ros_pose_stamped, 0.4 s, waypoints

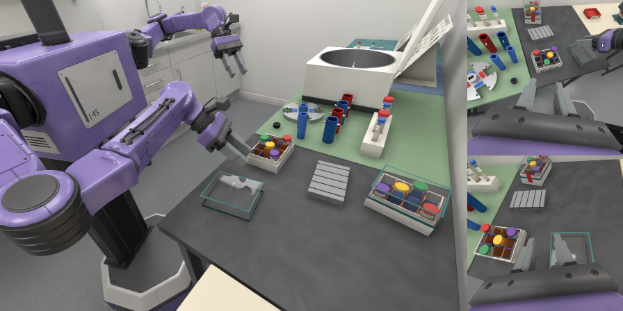R 521 -21 117, 72 2 -69, 2 -100 -1, 36. L 431 289 235, 50 -50 -71, -71 -71 0, 36. Camera 643 -482 482, -25 76 -61, 96 26 -6
right_pose: {position: {x: 0.5207, y: -0.0211, z: 0.1174}, orientation: {x: -0.919, y: -0.005, z: -0.393, w: 0.010}}
right_gripper: {position: 0.0362}
left_pose: {position: {x: 0.4311, y: 0.2890, z: 0.2352}, orientation: {x: 0.854, y: -0.353, z: 0.355, w: 0.145}}
left_gripper: {position: 0.0363}

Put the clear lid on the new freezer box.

right_pose: {position: {x: 0.5015, y: -0.0739, z: 0.0976}, orientation: {x: -0.920, y: 0.075, z: -0.384, w: -0.031}}
left_pose: {position: {x: 0.4310, y: 0.2888, z: 0.2352}, orientation: {x: 0.854, y: -0.353, z: 0.355, w: 0.145}}
